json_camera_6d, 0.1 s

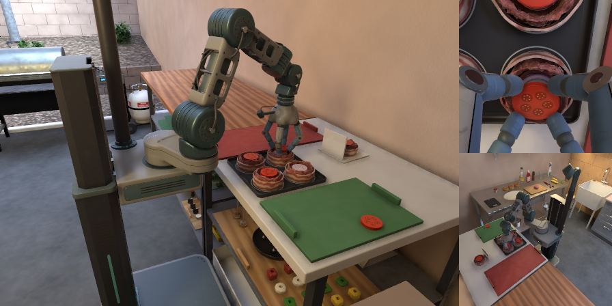R 191 -27 1113, -1 90 44, 36 -41 84, 45, tips 0 -32 156, 32 0 156, 0 32 156, -31 0 157. Base. Camera 527, 1 -90 -44
{"arm": {"position": [0.191, -0.027, 1.113], "rotation": [-0.931, -0.167, 0.325, 0.365, -0.407, 0.837], "gripper": 0.045, "thumb": [0.000, -0.032, 0.156], "index": [0.032, 0.000, 0.156], "middle": [0.000, 0.032, 0.156], "ring": [-0.031, 0.000, 0.157]}, "base": [0.000, 0.000, 0.000]}

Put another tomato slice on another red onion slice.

{"arm": {"position": [0.191, -0.027, 1.113], "rotation": [-0.931, -0.167, 0.325, 0.365, -0.407, 0.837], "gripper": 0.047, "thumb": [0.000, -0.033, 0.156], "index": [0.033, 0.000, 0.156], "middle": [0.000, 0.034, 0.156], "ring": [-0.033, 0.000, 0.157]}, "base": [0.000, 0.000, 0.000]}
